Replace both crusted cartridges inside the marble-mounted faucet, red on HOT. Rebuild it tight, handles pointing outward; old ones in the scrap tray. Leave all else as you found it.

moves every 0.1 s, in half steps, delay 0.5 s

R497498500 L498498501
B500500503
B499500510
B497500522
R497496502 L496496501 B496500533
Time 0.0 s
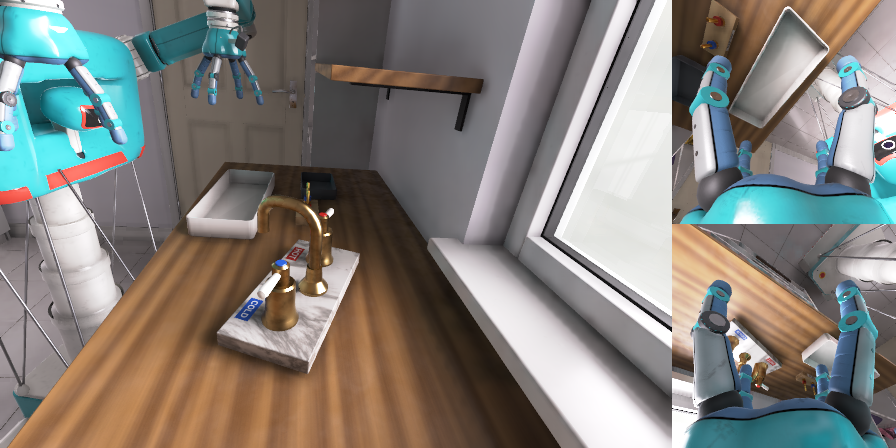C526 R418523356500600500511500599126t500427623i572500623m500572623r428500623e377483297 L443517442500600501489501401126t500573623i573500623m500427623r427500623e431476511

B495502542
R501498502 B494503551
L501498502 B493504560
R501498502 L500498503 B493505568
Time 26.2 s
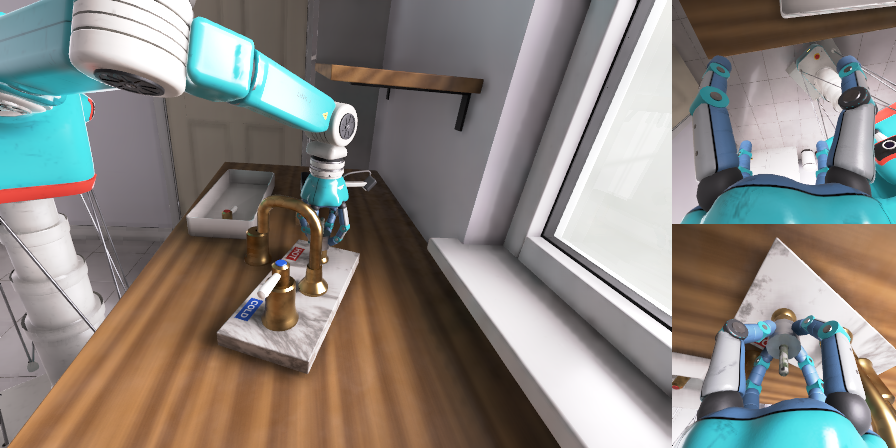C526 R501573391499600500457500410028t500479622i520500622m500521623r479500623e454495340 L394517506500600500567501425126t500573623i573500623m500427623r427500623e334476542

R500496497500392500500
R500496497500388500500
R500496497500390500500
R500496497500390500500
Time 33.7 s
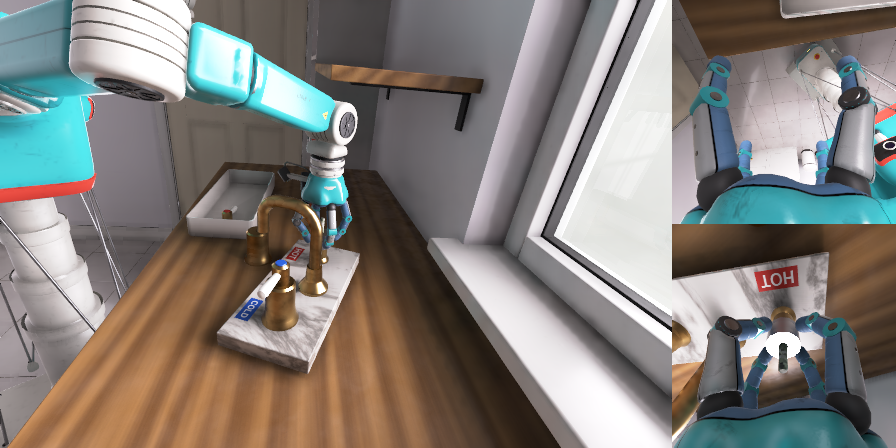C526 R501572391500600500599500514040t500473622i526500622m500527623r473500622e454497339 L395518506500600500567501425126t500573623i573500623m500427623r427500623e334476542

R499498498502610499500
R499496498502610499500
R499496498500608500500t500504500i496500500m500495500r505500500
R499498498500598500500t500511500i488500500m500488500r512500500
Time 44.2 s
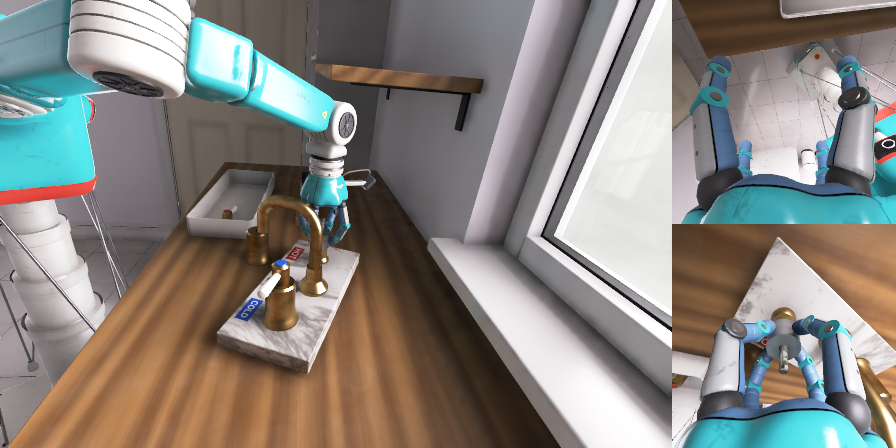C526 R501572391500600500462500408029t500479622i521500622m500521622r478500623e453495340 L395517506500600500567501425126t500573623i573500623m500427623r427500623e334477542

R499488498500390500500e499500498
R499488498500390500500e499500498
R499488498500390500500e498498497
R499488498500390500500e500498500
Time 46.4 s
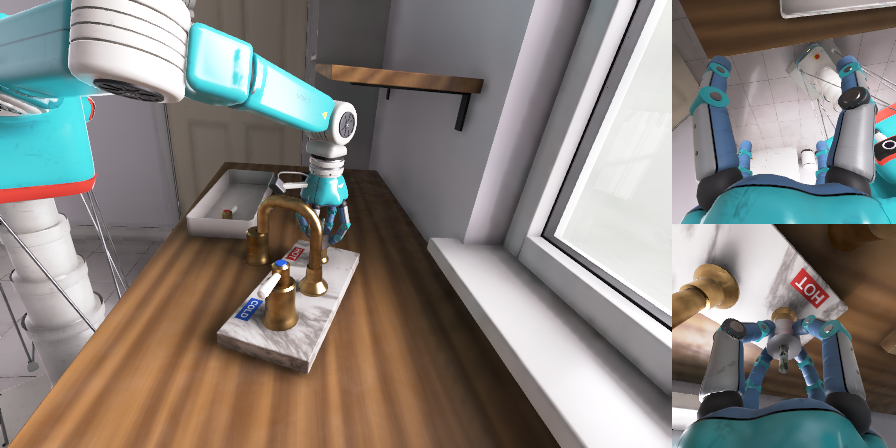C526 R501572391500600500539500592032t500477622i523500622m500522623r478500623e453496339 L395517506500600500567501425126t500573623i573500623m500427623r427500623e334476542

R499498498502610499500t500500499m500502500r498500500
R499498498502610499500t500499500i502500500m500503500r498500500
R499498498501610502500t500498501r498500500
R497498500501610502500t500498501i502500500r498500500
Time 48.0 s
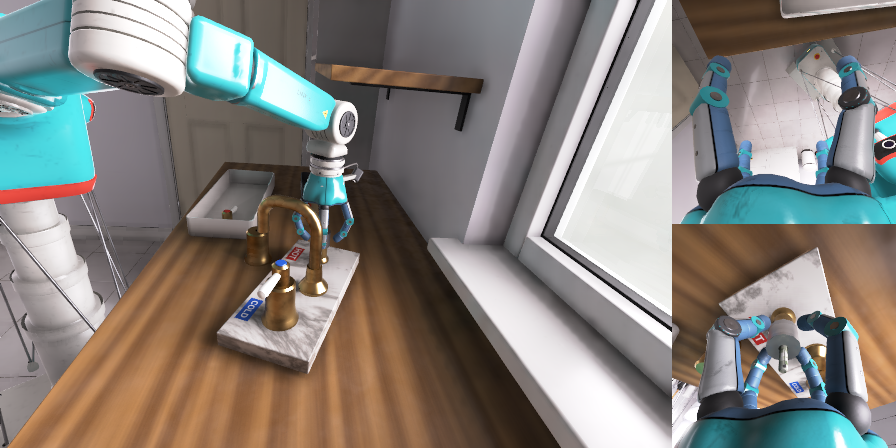C526 R501572391500600500494500400043t500472623i528500623m500528623r472500623e453495340 L395517506500600500567501425126t500573623i573500623m500427623r427500623e334476542

R500488500499462498500t500522487i470500480m500469479r532500479
R500488500500426497500t500524485i467500477m500466476r534500475
R499488498500402500500t500525484i466500475m500465474r536500473
R499488498500394500500
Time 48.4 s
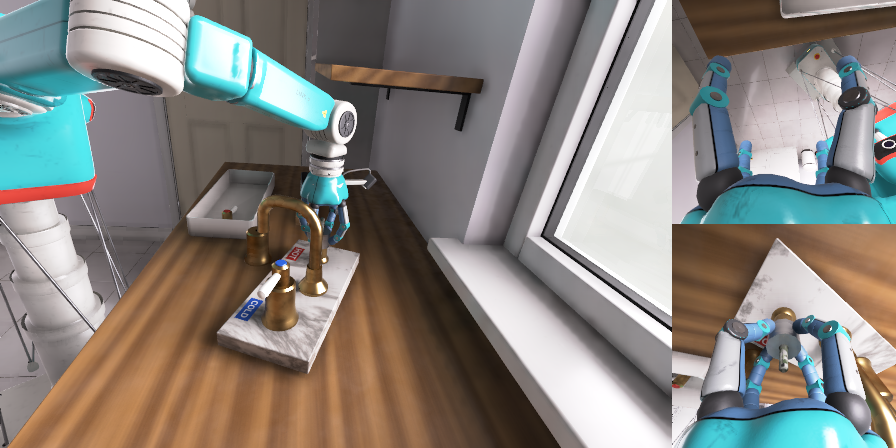C526 R501572391500600500457500410030t500478623i521500623m500522623r478500623e453495340 L395517506500600500567501425126t500573623i573500623m500427623r427500623e334476542

R499488498500390500500
R499488498500390500500e499496498
R499488498500390500500e500496500
R499488498500390500500e500498500
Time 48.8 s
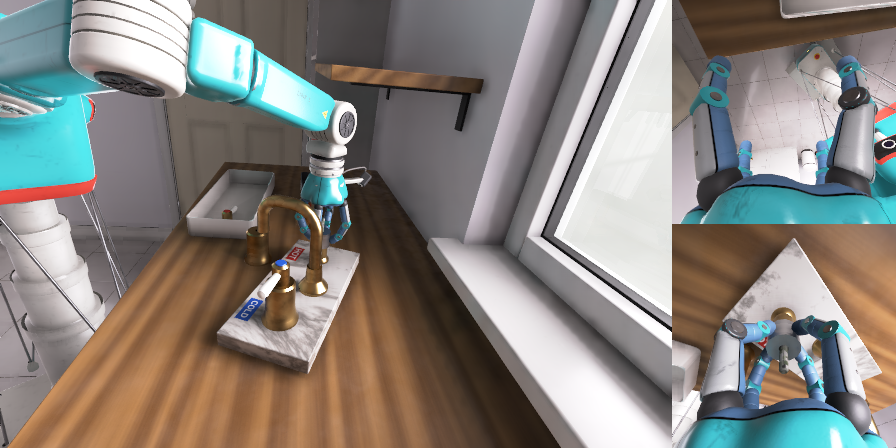C526 R501572391500600500484500401029t500479622i521500622m500521622r478500622e453495340 L395517506500600500567501425126t500573623i573500623m500427623r427500623e334476542

R499488498500390500500e497494500
R499488498499390498500e499498498
R500488497499390498500e498498497
R500488497500390500500
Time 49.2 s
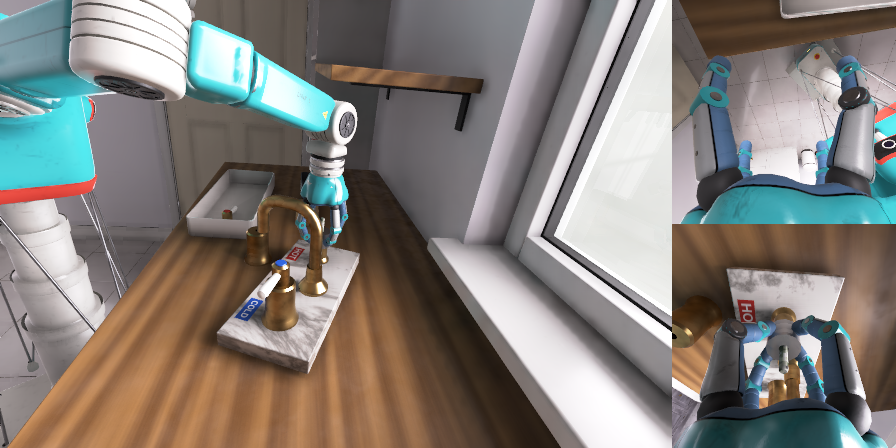C526 R501572391500600500561500421029t500479622i520500622m500521622r479500622e453496340 L395517506500600500567501425126t500573623i573500623m500427623r427500623e334476542

R500488497500390500500
R500488497500392500500
R500488497499398498500
R502488499499410498500
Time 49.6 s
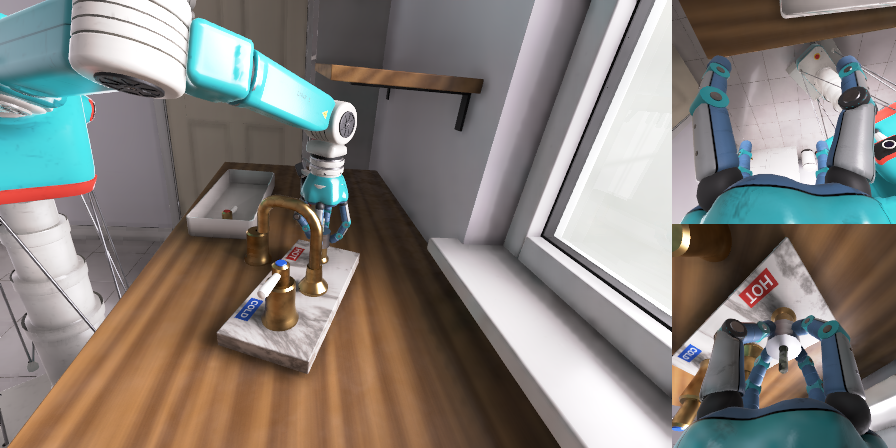C526 R501572391500600500600500493029t500479622i521500622m500521622r479500622e453496340 L395518506499600500567501425126t500573623i573500623m500427623r427500623e334476542

R502488499500446500500
R502488499500482500500
hold
hold
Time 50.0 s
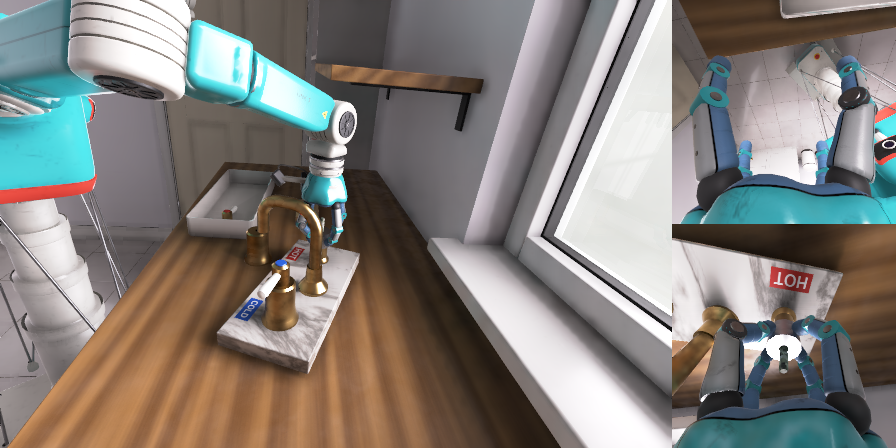C526 R500572391500600500572500569029t500479622i521500622m500521622r479500622e453496339 L395517506500600500567501425126t500573623i573500623m500427623r427500623e334476542

R502492499t500513494i480500490m500480490r520500490
R502494499500504497500t500501500i499500500m500499500r501500500
R502494499500512497500t500499500i501500500m500501500r499500500
R500496497500524500500t500498500i502500500m500502500r498500500
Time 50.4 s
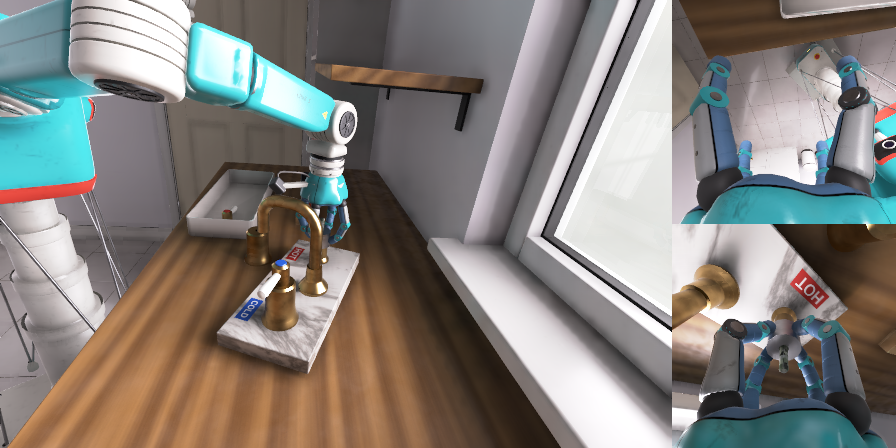C526 R500572391499600500537500593029t500479622i521500622m500521622r479500622e453497339 L395517506500600500567501425126t500573623i573500623m500427623r427500623e334476542

R499498498500546500500t500497499i502500499m500503499r497500499
R497498500500570500500
R497498500501592502500m500502500
R499500498501604502500t500501500e501492504
R499500498500608500500t500499501i502500501m500502501r497500501
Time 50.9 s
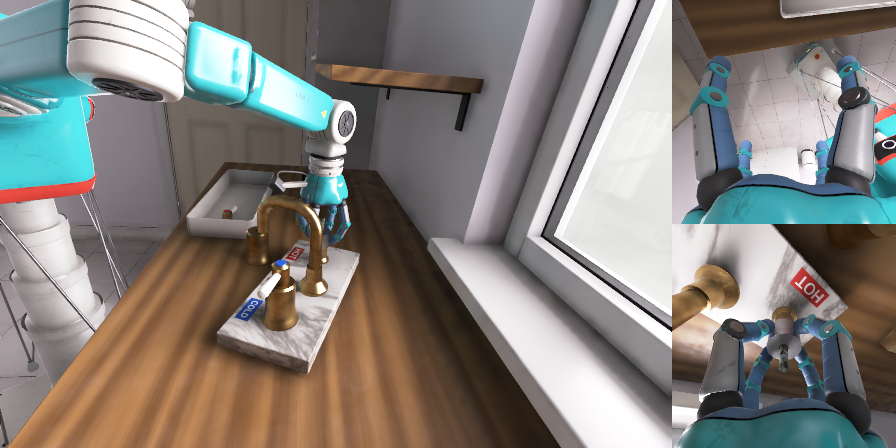C526 R501571391501600500542500591033t500477623i524500623m500523623r477500623e453496339 L394517506500600500567501425126t500573623i573500623m500427623r427500623e334476542

R499496498500610500500t500498501i503500501m500503501
R497496500502610499500
R499498498502610499500m500502500
R499498498500610500500t500499500r499500500
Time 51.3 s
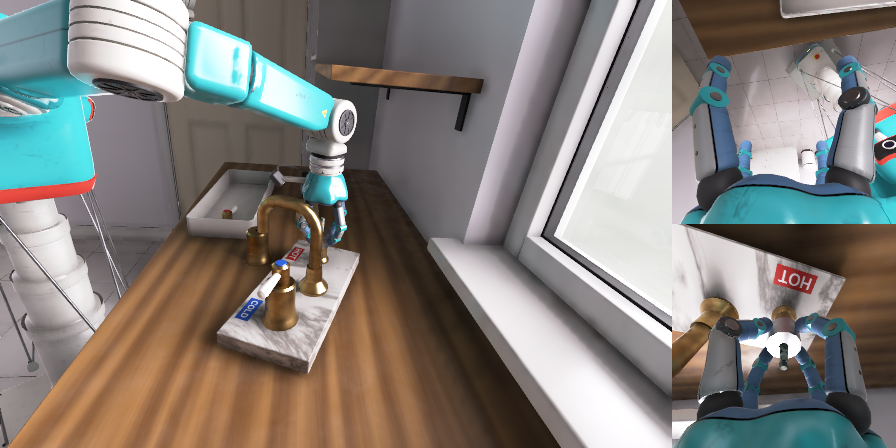C526 R501571391500600500579500561037t500474622i525500622m500525622r475500622e453496339 L395517506500600500567501425126t500573623i573500623m500427623r427500623e334476542

R499498498500610500500i501500500
R499498498500610500500
R499496498502610499500
R497496500502610499500
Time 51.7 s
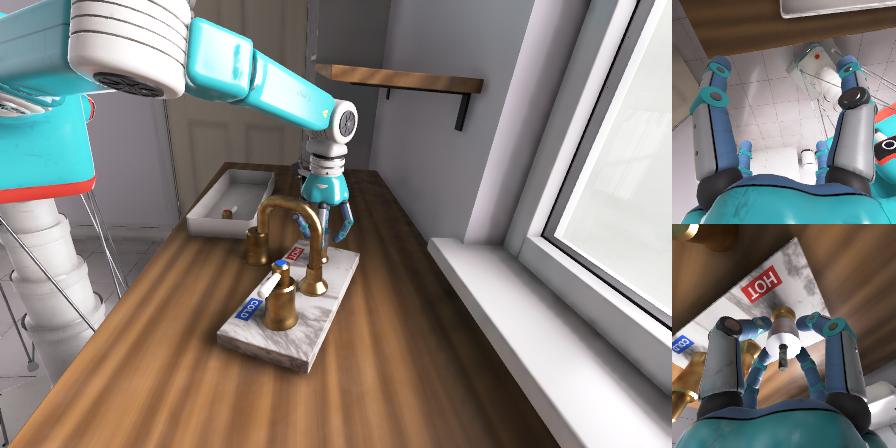C526 R501572391500600500598500483041t500473623i527500623m500527623r473500623e453495340 L395517506500600500567501425126t500573623i573500623m500427623r427500623e334476542

R497496500500608500500t500503500i496500500m500496500r504500500e500492503
R500498500500598500500t500511500i489500500m500488500r511500500
R500498500502580499500i489500500m500489500r511500500
R499498498502546499500t500506498i490500496m500490496r510500496
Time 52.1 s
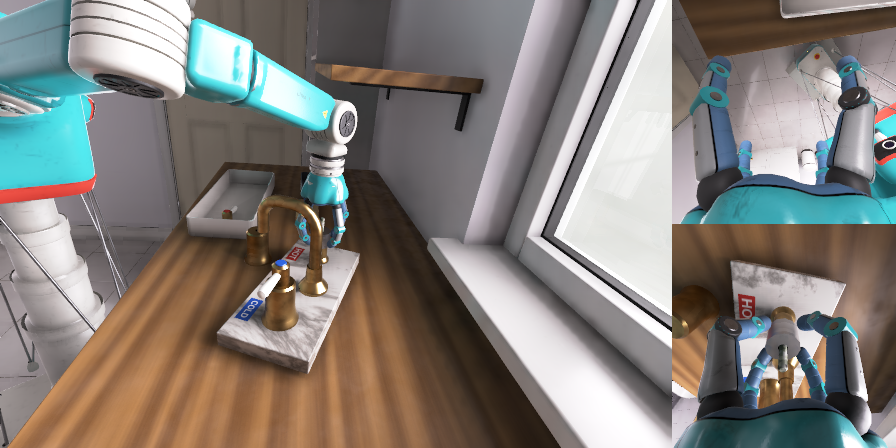C526 R501572391500600500553500415043t500472623i528500623m500528623r472500623e453496340 L395517506500600500567501425126t500573623i573500623m500427623r427500623e334476542

R499496498500516500500t500514492i478500487m500476486r523500487
R499494498t500520488i471500481m500470480r530500480
R499488498500494500500i473500483m500471482r529500482
R499488498500462500500t500521487i470500480m500469479r532500479
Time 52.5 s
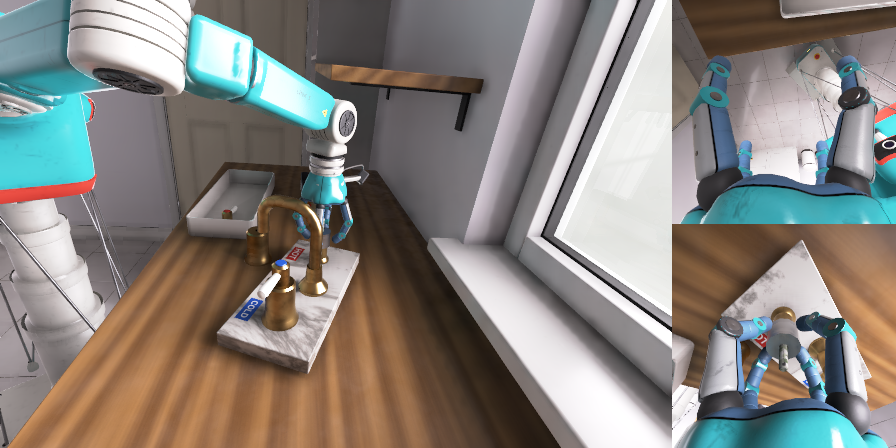C526 R501572391500600500469500405033t500478623i523500623m500524624r476500623e453495340 L395517506500600500567501425126t500573623i573500623m500427623r427500623e334476542

R499488498500426500500t500524485i467500477m500466476r534500476
R499488498500402500500t500525484i466500475m500465474r536500474 L496496498
R499488498499394498500t500524484
R499488498500390497500
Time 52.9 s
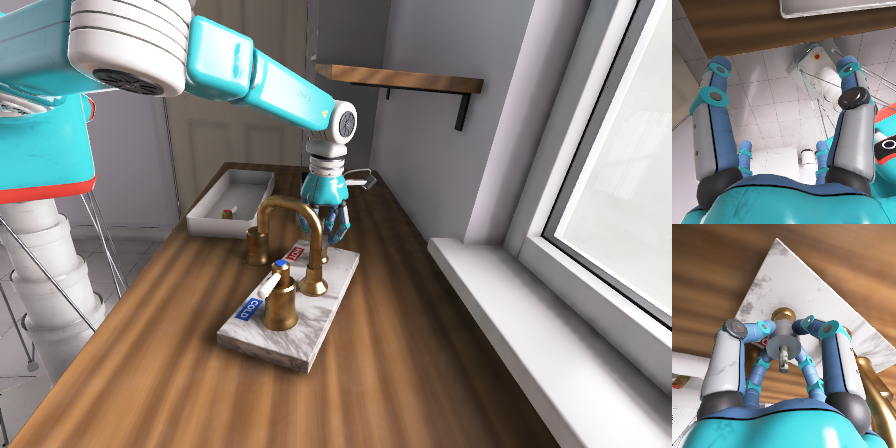C526 R501572391500600500457500410029t500479622i521500622m500521622r478500622e453495340 L395518506500600500567501425126t500573623i573500623m500427623r427500623e334476542

R499488498500390500500
R499488498500390500500e498492501
R500488497500390500500
R500488497500390500500
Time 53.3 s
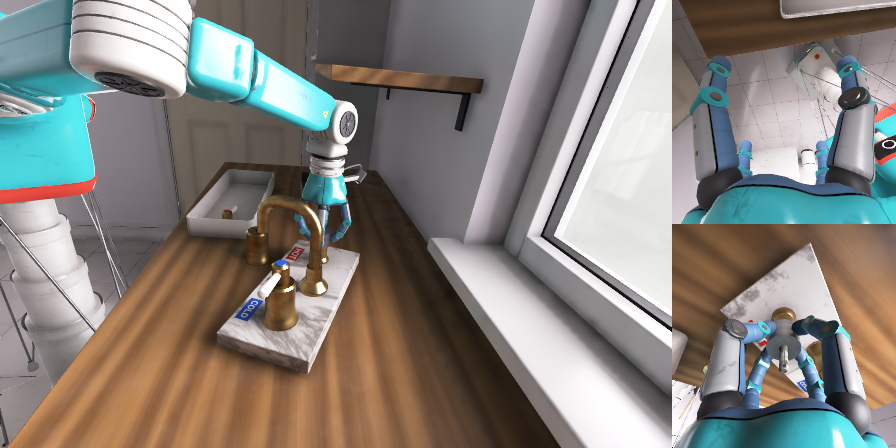C526 R501572391499600500514500401029t500479622i520500622m500521622r478500622e453496340 L395517506500600500567501425126t500573623i573500623m500427623r427500623e334476542

R500488497500390500500
R500488497499390498500
R500488497499390498500
R500488497500390500500
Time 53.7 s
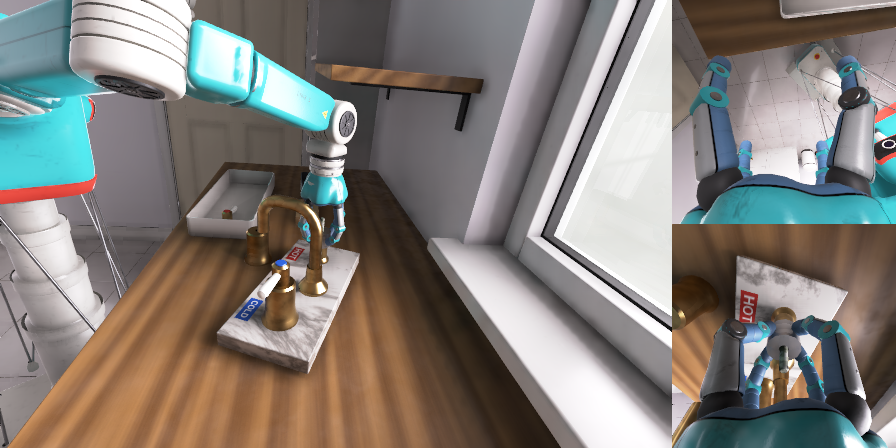C526 R501572391500600500576500436028t500479621i521500622m500521622r479500622e453495340 L395517506500600500567501425126t500573623i573500623m500427623r427500623e334476542

R500488497500392500500
R502488499500398500500
R502488499500410500500
R502488499502446499500
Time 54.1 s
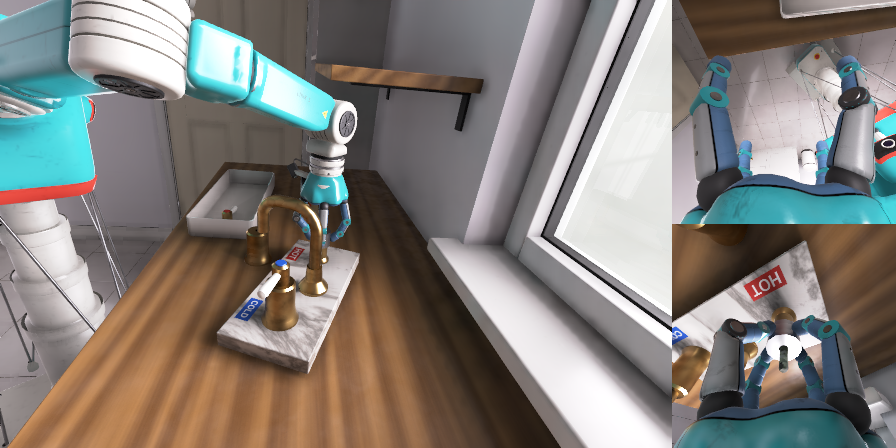C526 R500572391500600500599500514029t500479622i521500622m500521622r479500622e453496340 L395517506500600500567501425126t500573623i573500623m500427623r427500623e334476542

R502488499500482497500
hold
hold
R502492499500502500500t500519489i473500483m500471482r529500482
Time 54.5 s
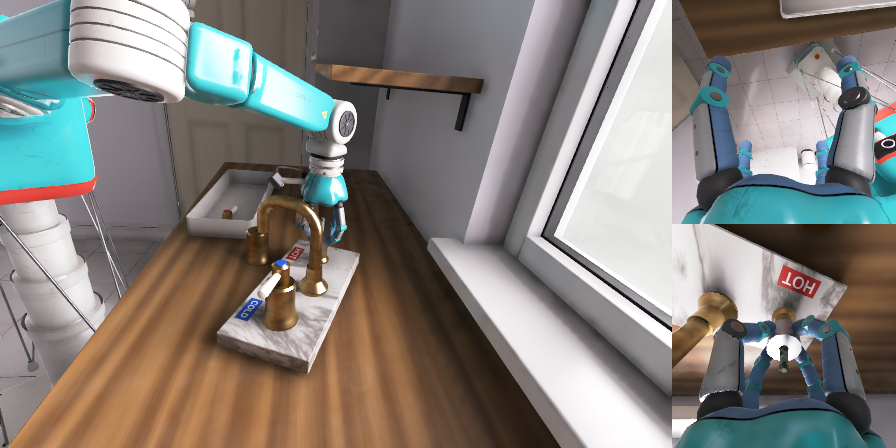C526 R500572391499600500558500581028t500479621i521500622m500521622r479500622e453497339 L395517506500600500567501425126t500573623i573500623m500427623r427500623e334476542

R502494499500504500500t500507497i490500496m500489496r511500496
R502494499500512500500t500499500i501500500m500501500r499500500e500490503
R502494499500522500500t500498500i502500500m500502500r498500500
R499496498502546499500t500497500i502500500m500503500r497500500
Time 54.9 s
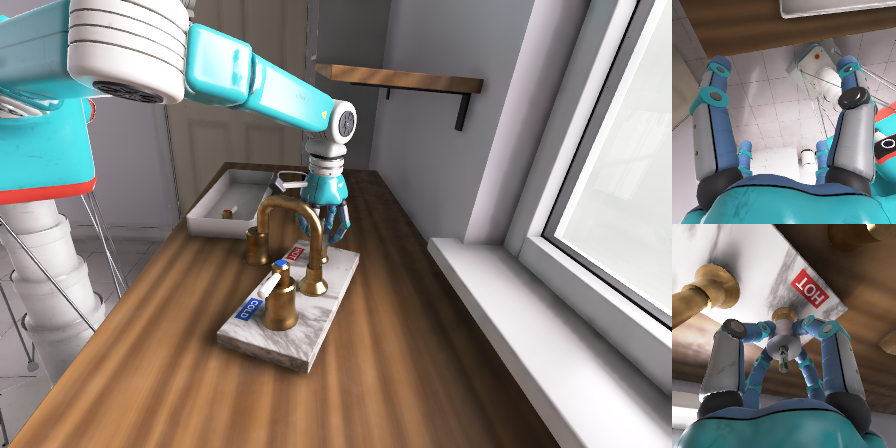C526 R500572391500600500537500593028t500479621i521500622m500521622r479500622e453497339 L395517506500600500567501425126t500573623i573500623m500427623r427500623e334477542

R499498498500572500500i501500500m500503500r497500500
R499498498500592500500t500498500
R497498500500604500500t500500499
R497498500500608500500t500501500
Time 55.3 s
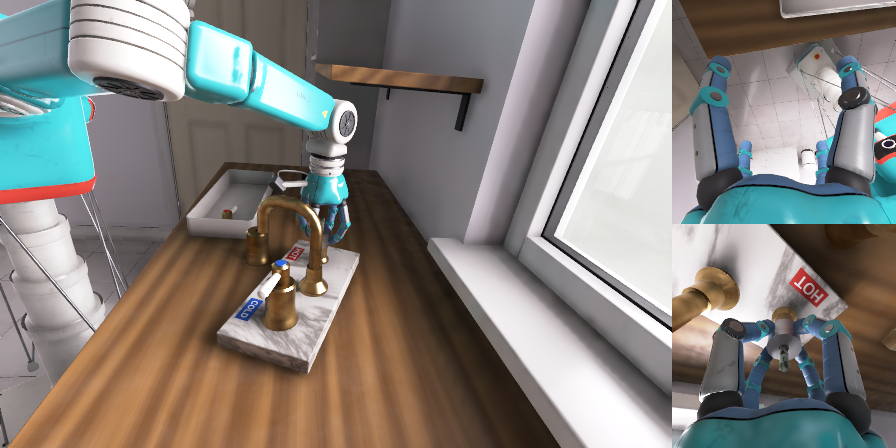C526 R501571391500600500542500591032t500477622i523500623m500523623r478500623e453496339 L394517506500600500567501425126t500573623i573500623m500427623r427500623e334476542

R497498500500610500500t500499501i502500500m500502500r498500500
R499498498502610499500t500498501r497500500
R499498498502610499500i503500500m500502500
R499498498500610500500t500498500e500492503
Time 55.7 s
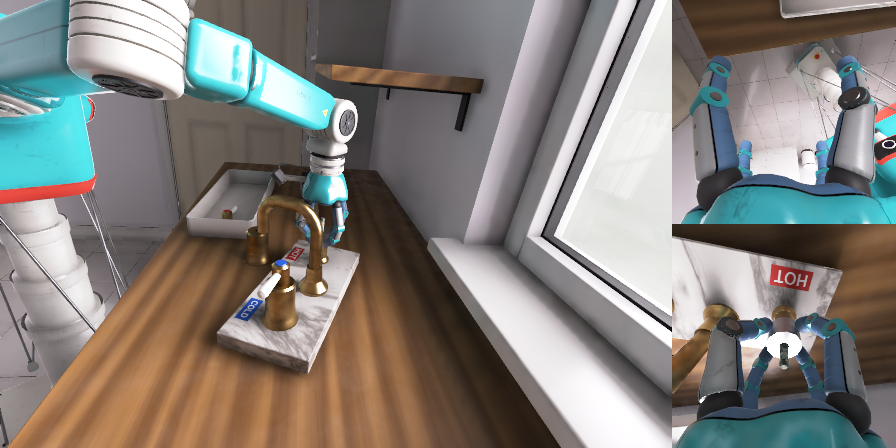C526 R501571391500600500585500553038t500475622i525500623m500526623r475500623e453496339 L394517506500600500567501425126t500573623i573500623m500427623r427500623e334476542

R499498498500610500500m500501500
R500496500502610499500
R499498498502610499500
R499498498502610499500
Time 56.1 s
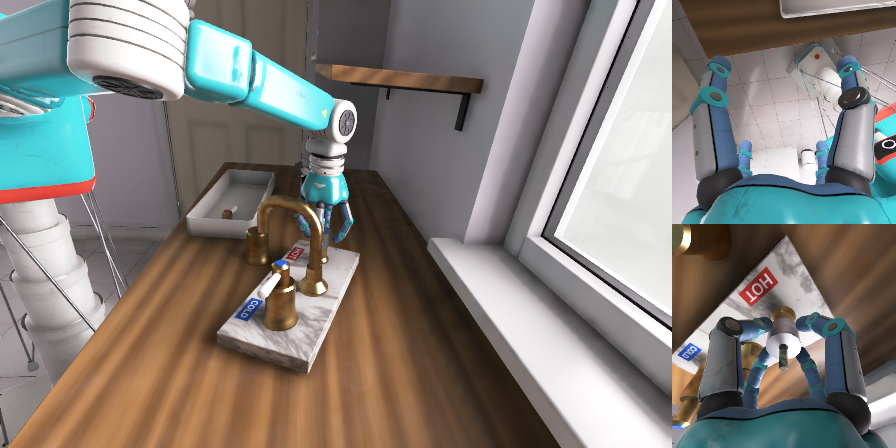C526 R501571391500600500596500473040t500474622i527500623m500527623r473500623e453496339 L394517506500600500567501425126t500573623i573500623m500427623r427500623e334476542

R497496500500608500500t500503500i497500500m500496500r503500500
R498496501500598500500t500510500i489500500m500489500r511500500
R500498500502580499500t500510500m500489500r511500500
R499498498502546499500t500506498i490500496m500490496r510500496
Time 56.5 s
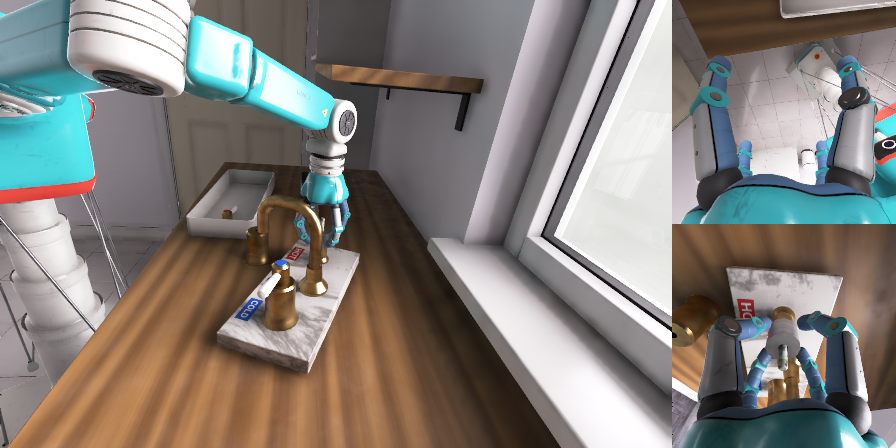C526 R501571391500600500534500406043t500472622i528500623m500528623r472500623e453495340 L394517506500600500567501425126t500573623i573500623m500427623r427500623e334476542

R499496498500516500500t500514492i478500487m500476486r524500486
R499494498t500524484i466500475m500464474r535500474
R499488498500494500500t500526483i465500474m500464473r536500473
R499488498500462500500t500525484i466500475
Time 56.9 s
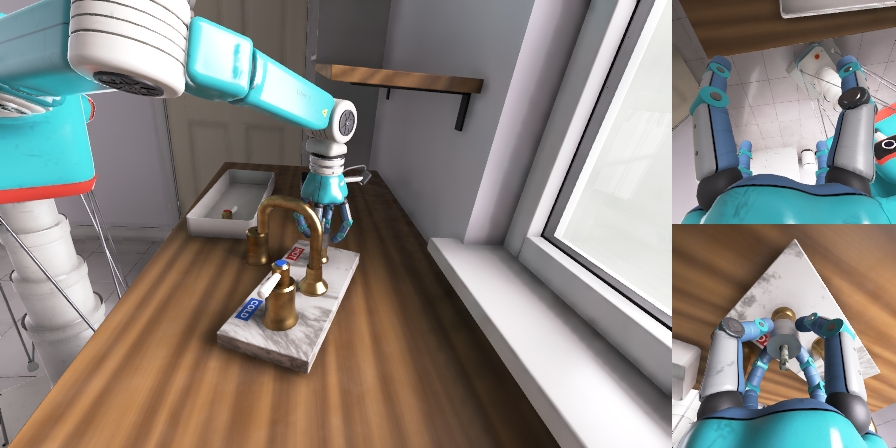C526 R501571391500600500469500405033t500477623i523500623m500524623r476500623e453495340 L394517506500600500567501425126t500573623i573500623m500427623r427500623e334476542

R499488498500426500500i466500476r535500475
R499488498500404500500e498490501
R499488498500394500500e498490501
R499488498500390500500
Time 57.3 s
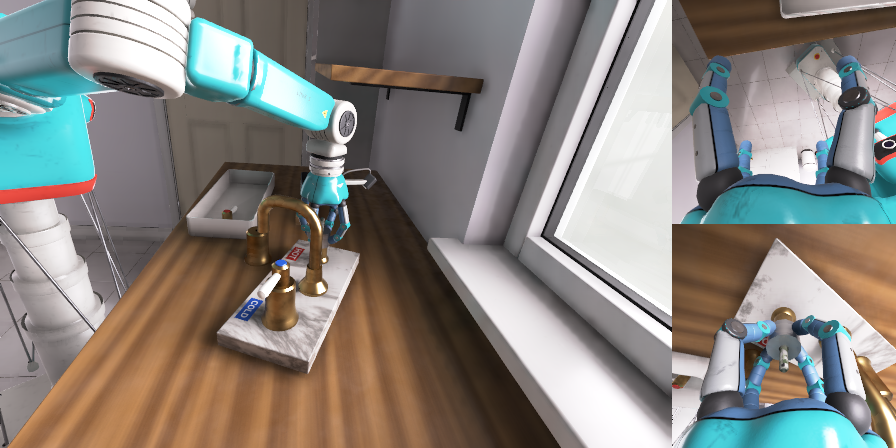C526 R501572391500600500457500410029t500479622i521500622m500521622r478500622e453495340 L395517506500600500567501425126t500573623i573500623m500427623r427500623e334476542

R499488498500390500500
R499488498500390500500
R499488498500390500500
R500488497500390500500
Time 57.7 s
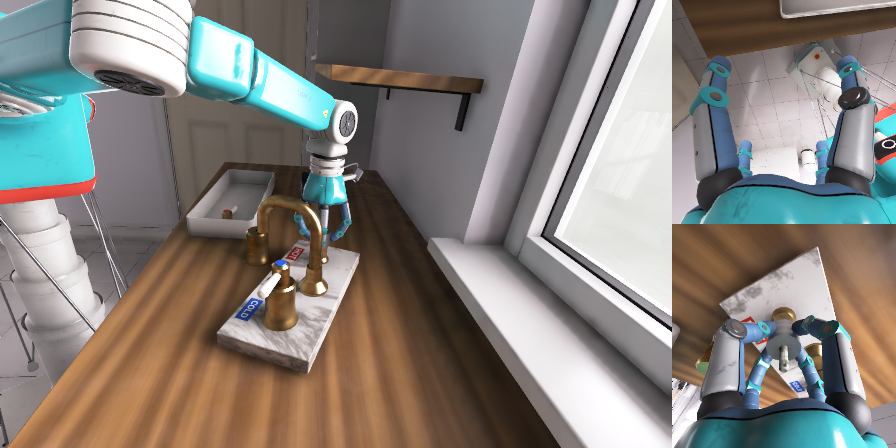C526 R501572391499600500514500401029t500479622i520500622m500521622r478500622e453495340 L395517506500600500567501425126t500573623i573500623m500427623r427500623e334476542

R500488497500390500500
R500488497500390497500
R500488497500390497500
R500488497500390500500
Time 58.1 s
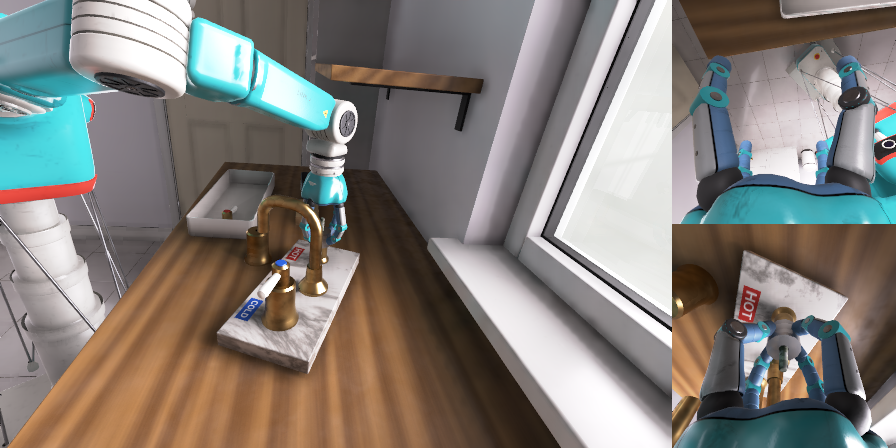C526 R501572391499600500583500444029t500479622i520500622m500521622r479500622e453495340 L395517506500600500567501425126t500573623i573500623m500427623r427500623e334476542

R500488497498390501500e501492504
R502488499499398498500e500490503
R502488499500412497500e499498498
R502488499500446500500
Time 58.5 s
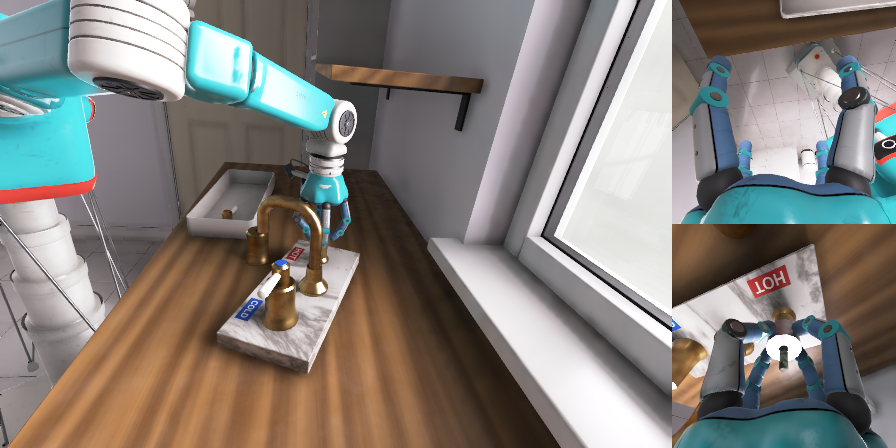C526 R500572391500600500597500524028t500479622i521500622m500521622r479500622e453496339 L395517506500600500567501425126t500573623i573500623m500427623r427500623e334476542

R502488499500480500500
hold
Rt500520488i471500482m499469480r531500480
Rm499469480
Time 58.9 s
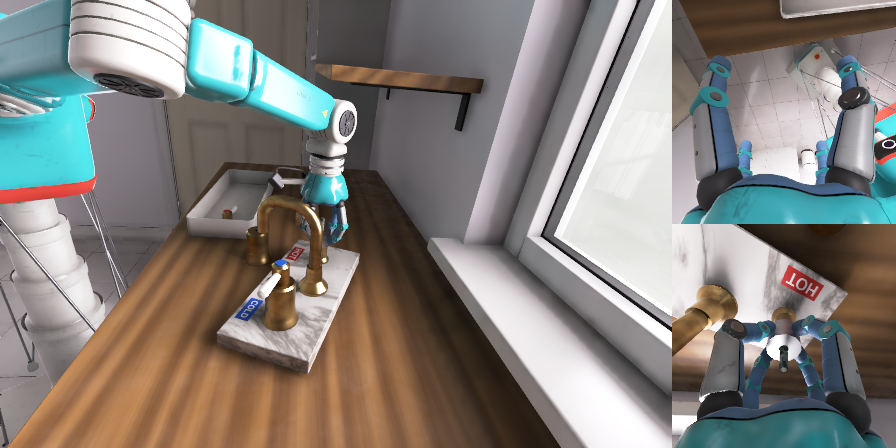C526 R500572391500600500552500586028t500479622i521500622m500521622r479500622e453496340 L395517506500600500567501425126t500573623i573500623m500427623r427500623e334476542

Rm499469480
R496498498t500521488m499469480
R494498499
hold
hold
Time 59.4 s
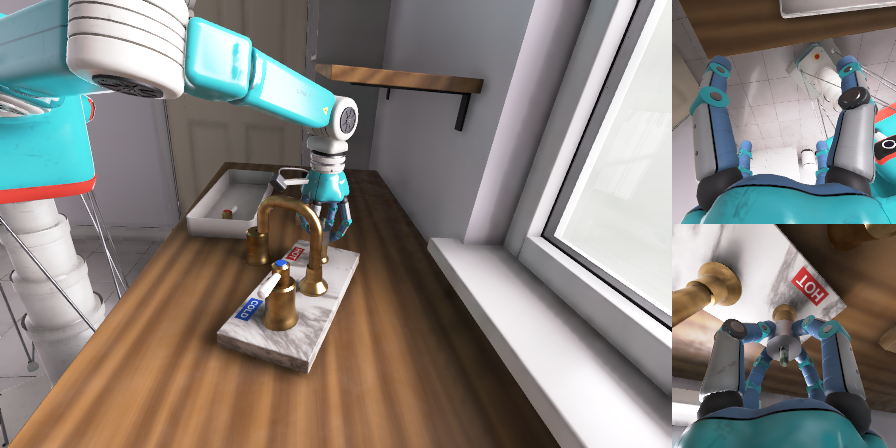C526 R501570391500600500537500593029t500479622i521500622m500521622r479500622e453496339 L395517506500600500567501425126t500573623i573500623m500427623r427500623e334476542

hold
R499492498
R499490498
hold
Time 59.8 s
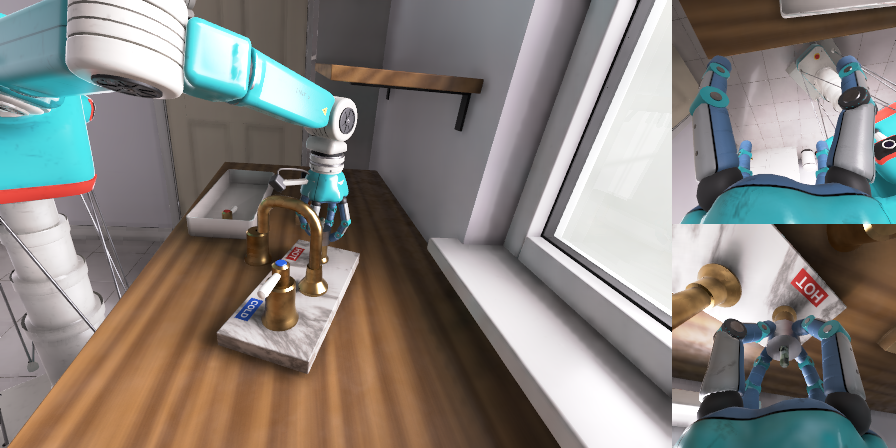C526 R500571391500600500537500593029t500479621i521500622m500521622r479500622e453496339 L394517506500600500567501425126t500573623i573500623m500427623r427500623e334476542

hold
hold
hold
hold
R500496500
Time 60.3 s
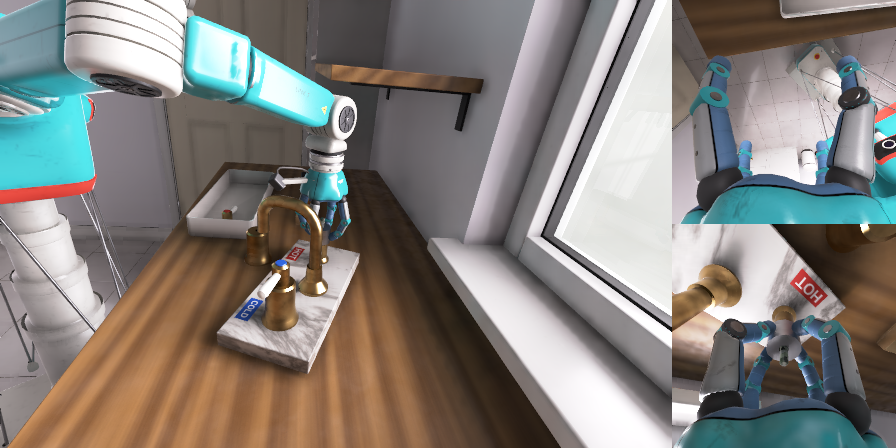C526 R500570391500600500537500593029t500479621i521500622m500521622r479500622e453495339 L394517506500600500567501425126t500573623i573500623m500427623r427500623e334476542

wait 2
R499496498
hold
R499494498t500519489i473499484m499471482r529499482
R499482498t500517491i477499487m499474485r526499485
R499468498t500515492i479499489m499477487r523499487
R499456498t500514493i480499490m499477488r523499488
R499448498t500515492i479499489m499476487r524499487
R497444500t500514493i480499490m499478488r522499488
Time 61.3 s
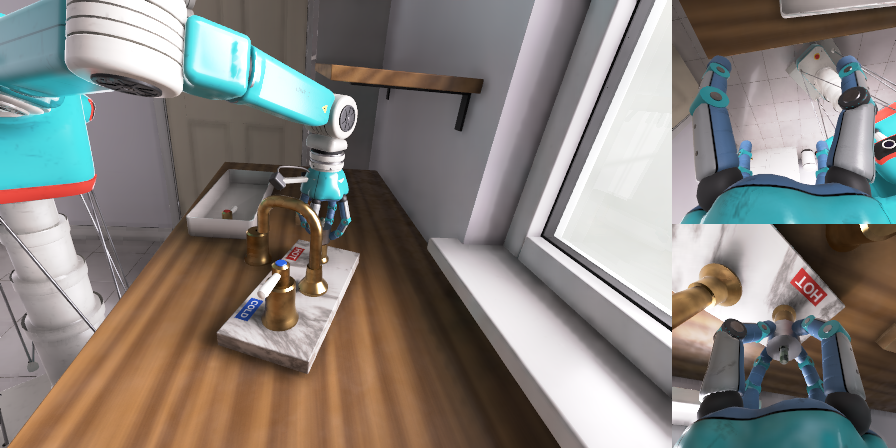C526 R501570391500600500537500593029t500479621i521500622m500521622r479500622e453495339 L394517506500600500567501425126t500573623i573500623m500427623r427500623e334476542

R493446501500502500500i481499490m499478488r522499488
R472458507500504500500i481499491m499479489r521499489
R446474515500508500500t500513494i482499491m499479489r521499489
R429506526500510500500m499480490r520499490
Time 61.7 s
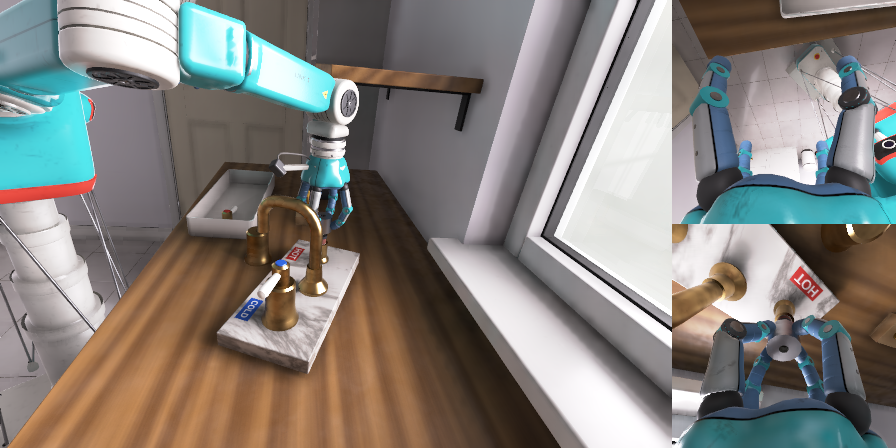C526 R501563391500600500537500593029t500479622i521500622m500521622r478500622e452494338 L394517506500600500567501425126t500573623i573500623m500427623r427500623e334476542

R426536536500512500500i482499492m498480490r520499490
R447552555500512500500i482499492m498480490r520499490
R470556575500512500500i482499492m498480490r520499490
R489554586501512502500i482499491m498480490r520499490e545536564
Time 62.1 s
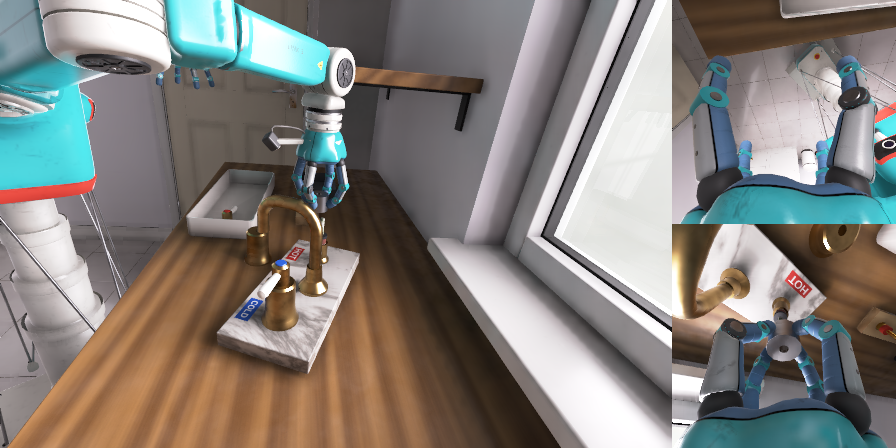C526 R496553392500600500539500592029t500479622i521500622m500521622r478500622e450491337 L395517506500600500567501425126t500573623i573500623m500427623r427500623e334476542

R497552587501512502500i482499491m498480490r519499490e543536570
R498558581502510499500i482499491m498481490r519499490e538542574
R498566568500510500500i483499492m498481490r519499490e531546568
R500564541500506500500i483499492m498481490r520499490e519538546
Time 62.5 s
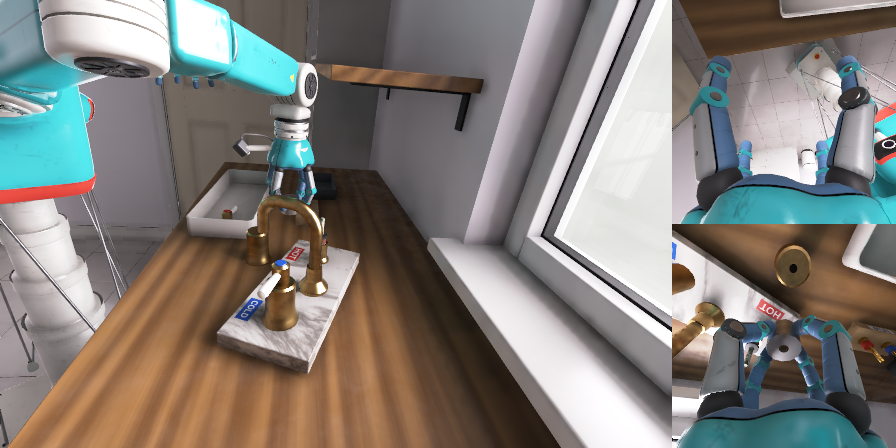C526 R483563404500600500548500588029t500479622i521500622m500521622r478500622e453493340 L394517506500600500567501425126t500573623i573500623m500427623r427500623e334476542

R499556518i483499492m498480490r519499490
R498540504i483499492m498480490r519499490
R499522498t500510496i487499494m499485493r515499493
R499508498t500503499i495500498m500495498r505500498
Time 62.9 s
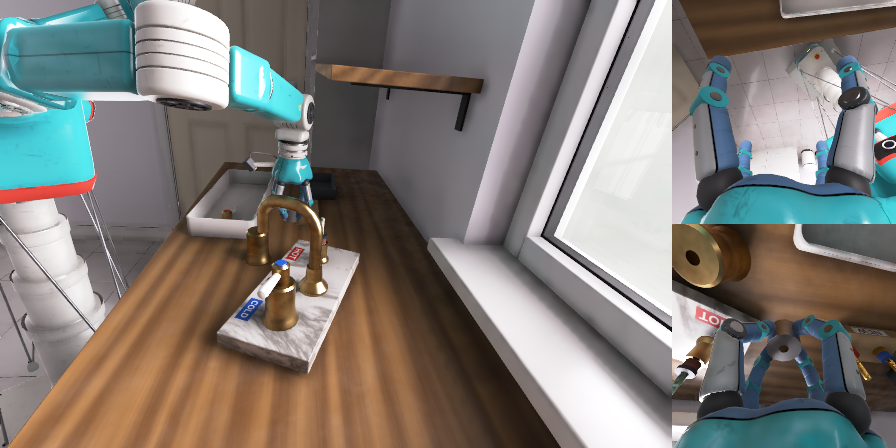C526 R482575420500600500554500584030t500479622i521500622m500521622r478500622e460500352 L394517506500600500567501425126t500573623i573500623m500427623r427500623e334476542

Rt500499500i501500500m500501500r499500500
Rt500498500i502500500m500502500r498500500
Rt500497500i503500500m500503500r497500500
Rt500496500i504500500m500504500r497500500
